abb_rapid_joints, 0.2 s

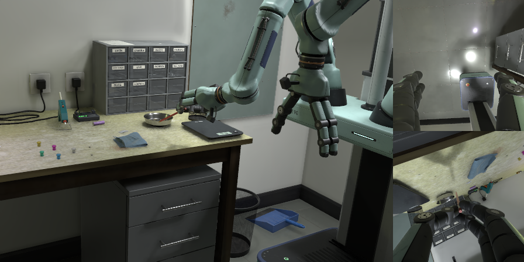R joints -36 59 -27 109 -94 77 75, 589 -312 140, 20 -88 -43, 88 -3 47, 0, tips 0 -8 176, 15 10 177, -15 3 175. L joints -20 30 -21 102 -28 59 83, 580 235 199, 0 0 -100, 0 -100 0, 152, tips 0 92 177, 15 -91 178, -15 -91 178. Torso joints 482. Camera 1405 999 532, -53 -80 -29, -84 54 6
T_ROB_R: MoveAbsJ [-35.6,59.3,-27.3,108.7,-93.7,76.8,74.5], vmax, fine, tool0;
T_ROB_R: g_MoveTo 0.0;
T_ROB_R: Set_thumb [0.0,-8.2,176.0];
T_ROB_R: Set_index [15.2,10.3,177.2];
T_ROB_R: Set_middle [-15.2,2.6,175.1];
T_ROB_L: MoveAbsJ [-20.0,30.2,-21.2,101.8,-28.3,59.4,83.4], vmax, fine, tool0;
T_ROB_L: g_MoveTo 152.3;
T_ROB_L: Set_thumb [0.0,92.0,176.6];
T_ROB_L: Set_index [15.2,-90.6,178.0];
T_ROB_L: Set_middle [-15.2,-90.6,178.0];
Set_torso [482.2];

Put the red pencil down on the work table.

T_ROB_R: MoveAbsJ [-36.3,66.8,-28.0,102.9,-90.8,82.8,66.3], vmax, fine, tool0;
T_ROB_R: Set_thumb [0.0,5.7,169.4];
T_ROB_R: Set_index [15.2,-10.2,166.7];
T_ROB_R: Set_middle [-15.2,-4.4,171.7];
T_ROB_L: MoveAbsJ [-19.9,30.3,-21.2,101.7,-28.3,59.5,83.3], vmax, fine, tool0;
